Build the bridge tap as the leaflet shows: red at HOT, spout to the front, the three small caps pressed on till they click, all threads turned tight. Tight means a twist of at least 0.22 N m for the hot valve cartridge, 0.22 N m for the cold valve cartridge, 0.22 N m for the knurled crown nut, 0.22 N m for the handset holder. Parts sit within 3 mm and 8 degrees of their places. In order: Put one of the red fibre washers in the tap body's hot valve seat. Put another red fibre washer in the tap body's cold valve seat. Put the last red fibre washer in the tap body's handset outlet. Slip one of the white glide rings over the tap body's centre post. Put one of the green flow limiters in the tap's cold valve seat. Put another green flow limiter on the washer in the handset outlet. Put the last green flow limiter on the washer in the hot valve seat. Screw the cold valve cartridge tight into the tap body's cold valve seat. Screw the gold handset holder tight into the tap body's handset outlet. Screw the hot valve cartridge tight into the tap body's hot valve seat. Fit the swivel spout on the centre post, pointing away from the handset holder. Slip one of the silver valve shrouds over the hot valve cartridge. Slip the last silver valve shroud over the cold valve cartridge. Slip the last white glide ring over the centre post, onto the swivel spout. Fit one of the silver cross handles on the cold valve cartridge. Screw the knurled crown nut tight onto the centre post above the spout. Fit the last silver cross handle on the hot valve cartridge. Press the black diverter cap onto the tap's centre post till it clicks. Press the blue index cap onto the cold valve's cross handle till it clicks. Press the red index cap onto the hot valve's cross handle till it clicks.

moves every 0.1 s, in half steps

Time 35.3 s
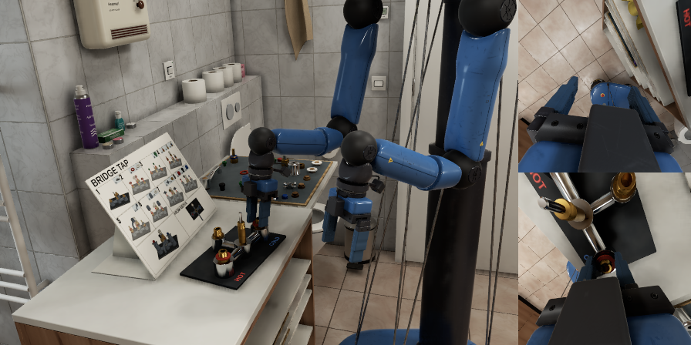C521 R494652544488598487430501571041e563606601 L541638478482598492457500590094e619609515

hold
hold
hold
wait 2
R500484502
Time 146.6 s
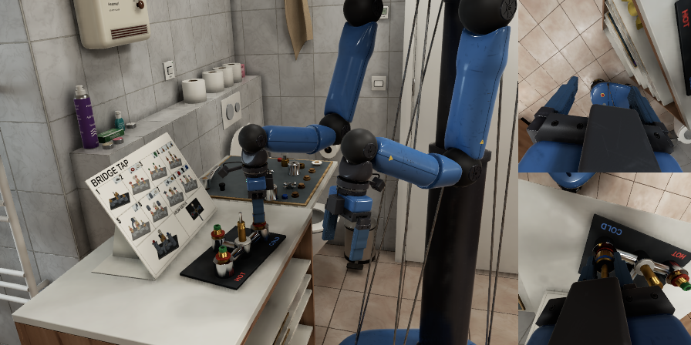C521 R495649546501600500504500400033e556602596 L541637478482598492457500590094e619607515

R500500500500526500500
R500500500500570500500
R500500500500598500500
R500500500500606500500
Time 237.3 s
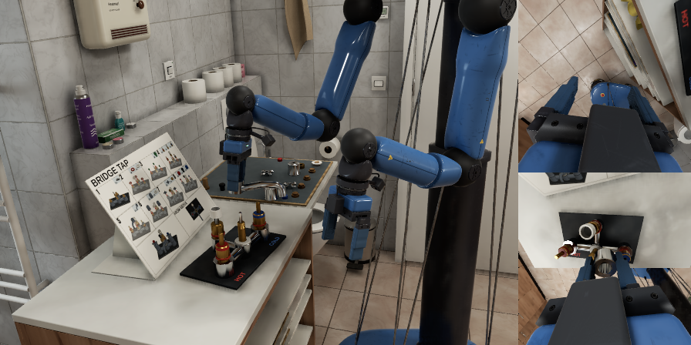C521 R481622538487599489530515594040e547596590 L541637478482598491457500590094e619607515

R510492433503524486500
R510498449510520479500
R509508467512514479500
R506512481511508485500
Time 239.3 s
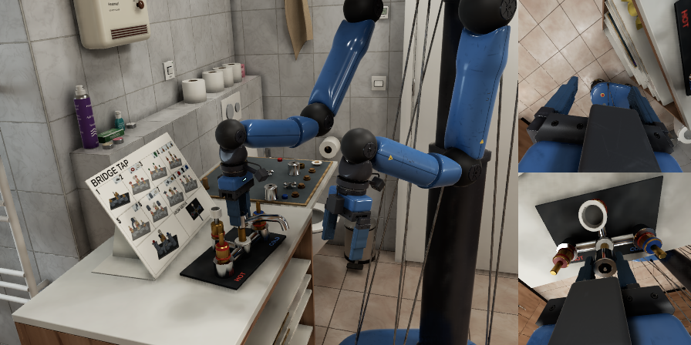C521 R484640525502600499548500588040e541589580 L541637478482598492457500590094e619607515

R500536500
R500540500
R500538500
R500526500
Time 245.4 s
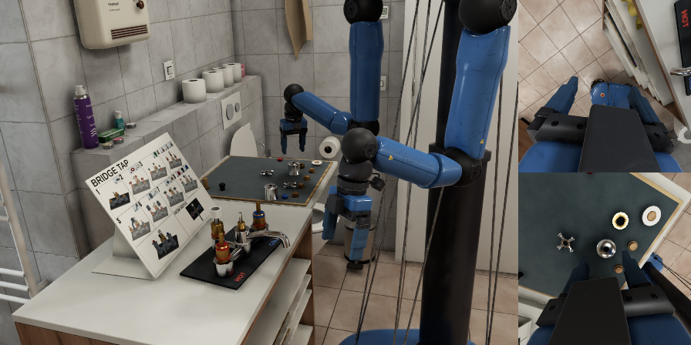C521 R530648684495599516597500525062e583608615 L541637478482598492457500590094e619607515

R507516507
hold
R500500500
hold
R500502500
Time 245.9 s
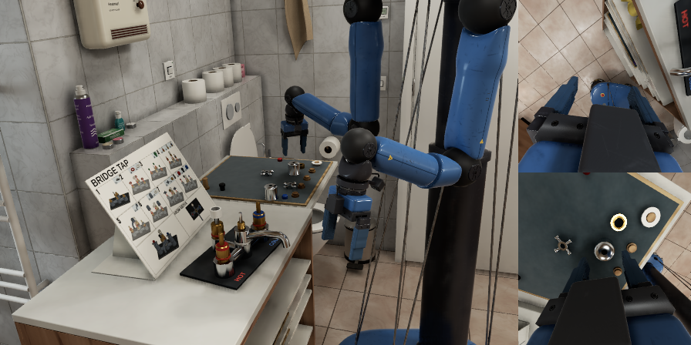C521 R531649685496599517597500524062e583608615 L540637478482598492457500590094e619607515

R498512502
R498526504
R497546508
R497560510
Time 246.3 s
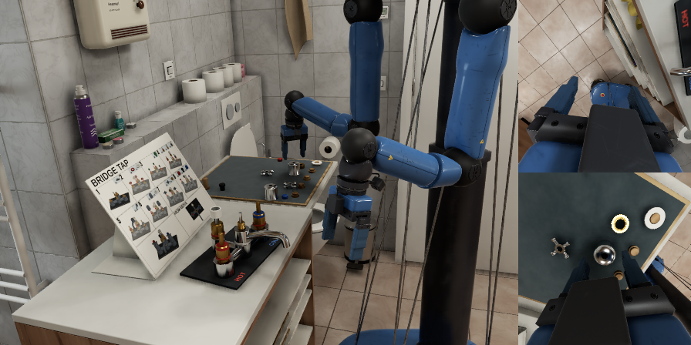C521 R530655686496599517597500524062e583608615 L541637478482598492457500590094e619607515

R497552510
R499538506
R500526504
R500516504
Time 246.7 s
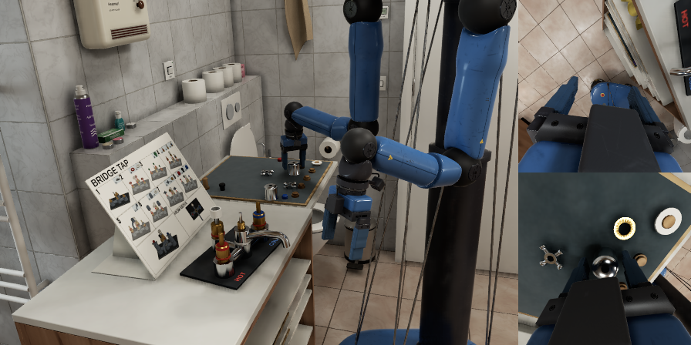C521 R530665687496599516597500524062e582608615 L541637478482598492457500590094e619607515

R498508502
hold
hold
R500498500500500500476
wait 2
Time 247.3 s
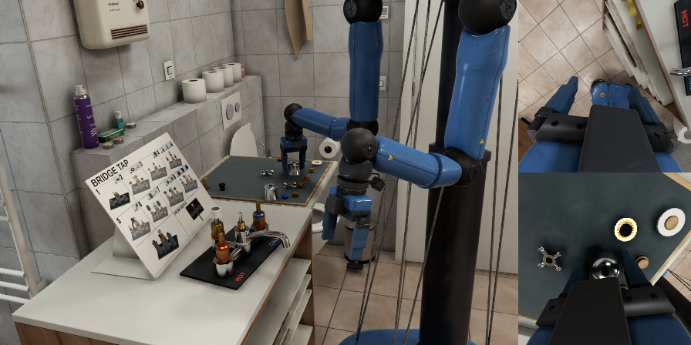C521 R529666687496599517597500524062e582608616 L541637478482598492457500590094e619607515

hold
hold
hold
hold
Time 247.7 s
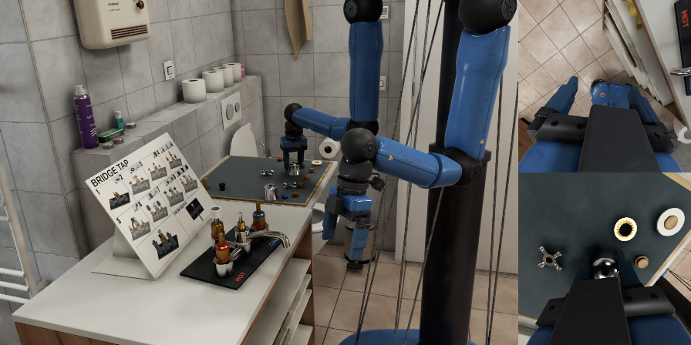C521 R530666687496599517597500524046e582608616 L541637478482598492457500590094e619607515

hold
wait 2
R500486500
R498470498500498500500
R481456484500492500500
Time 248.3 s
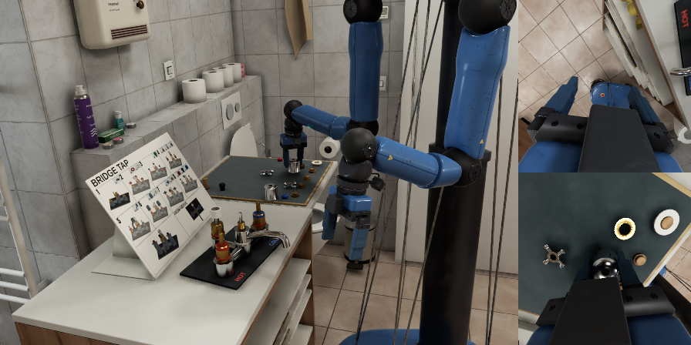C521 R529661687496599517597500526046e582608616 L541637478482598491457500590094e619607515

R459448463500486500500
R439456445500480500500
R428470434500476500500
R423476428500472500500
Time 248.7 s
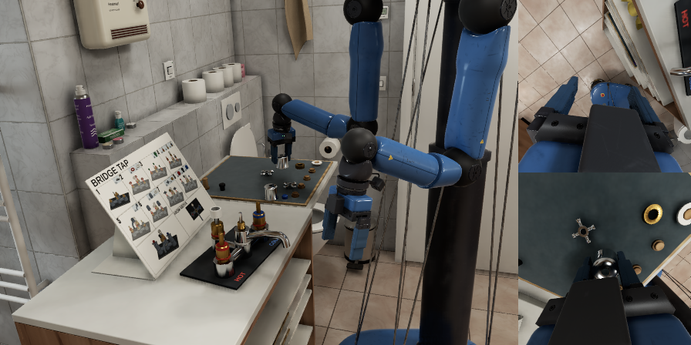C521 R515653674493598517591499541046e582608616 L541637478482598491457500590094e619607515

R423478424498472500500
R429480422498472500500
R435480417498470502500
R436476413498468502500
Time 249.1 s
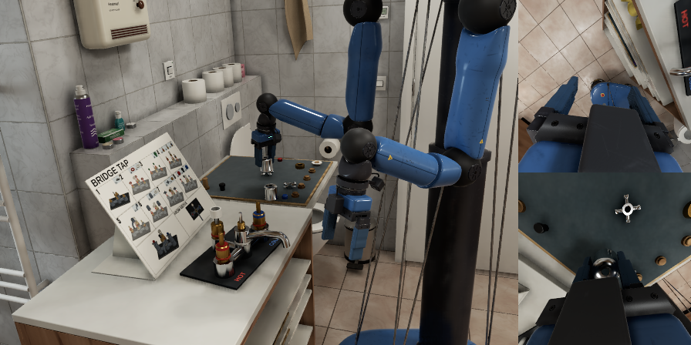C521 R500648657490598515580500560046e578608618 L540637478482598491457500590094e619607515

R442476411498468500500
R446478408498468500500
R448478406498468500500
R454476406498468500500
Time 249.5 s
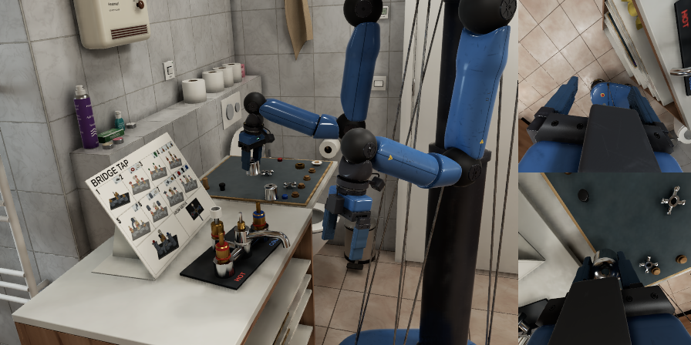C521 R488643637487598511563499577046e573607618 L541637478482598491457500590094e619607515

R457476403498468500500
R461476401498468500500
R465476399500466500500
R469474398500466500500
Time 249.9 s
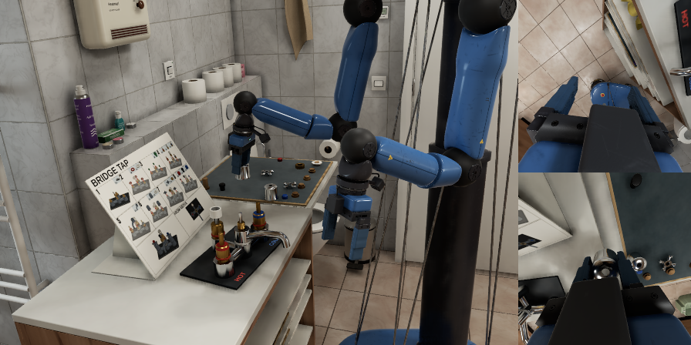C521 R480638615485598508542499591046e565606616 L541637478482598491457500590094e619607515

R473476398498466500500
R477476398498468500500
R479474397498468500500
R483474395498466500500
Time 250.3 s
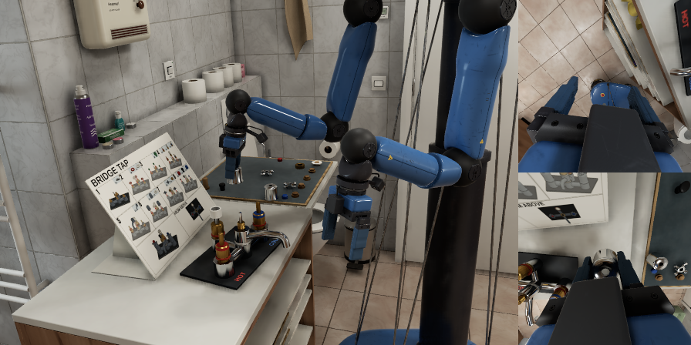C521 R475633592483599504519500598046e558604611 L541637478482598491457500590094e619607515

R487476395498466500500
R491476396500468500500
R491474396500468500500
R493474394498468500500
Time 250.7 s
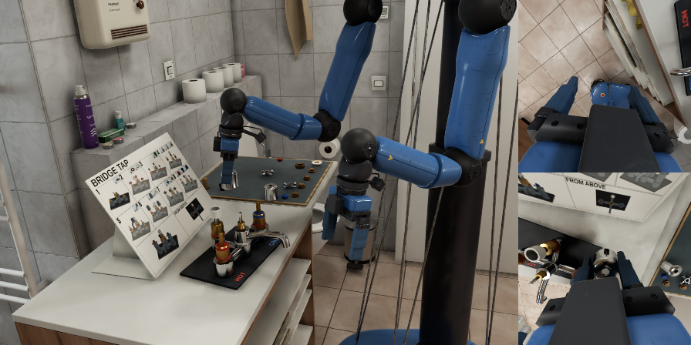C521 R473627569483599499494499600046e550601602 L541637478482598491457500590094e619607515

R497476396498468500500
R497476396500468500500
R497476396500468500500
R497474396498468500500
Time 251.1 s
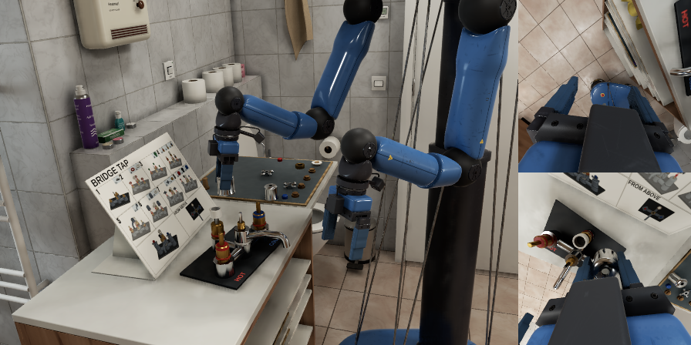C521 R472623546484599496470499595046e543596592 L541637478482598491457500590094e619607515

R497474396498468500500
R497474396498468500500
R499476396498466500500
R499478394500466500500
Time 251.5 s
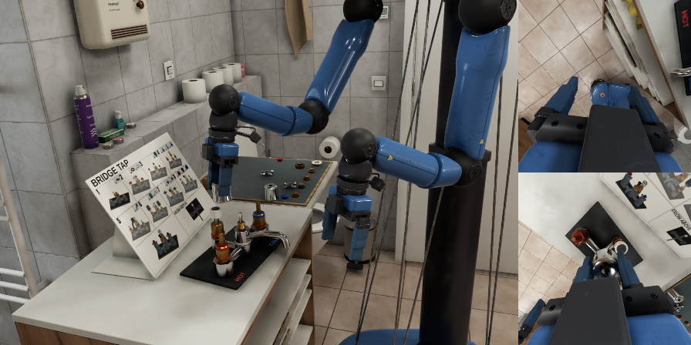C521 R471618522486599491446500584046e537587579 L540637478482598491457500590094e619607515

R497484396500468500500
R498502408498472500500
R500524426498478500500
R498532456498486500500
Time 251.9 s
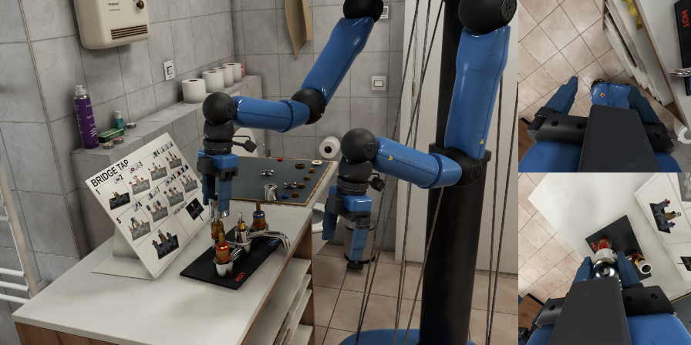C521 R471620504488599489431500573046e533576568 L541637478482598492457500590094e619607515

R499530484498494502500
R500518500
R500506502500500500500
hold
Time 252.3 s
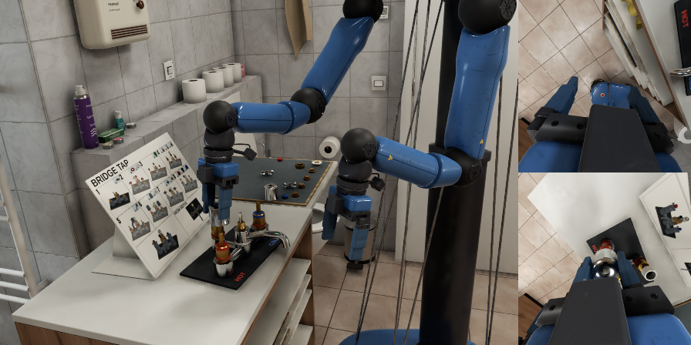C521 R471623503488599488430500571046e533576567 L541637478482598491457500590094e619607515

hold
R500510500
R500524502
R500540502
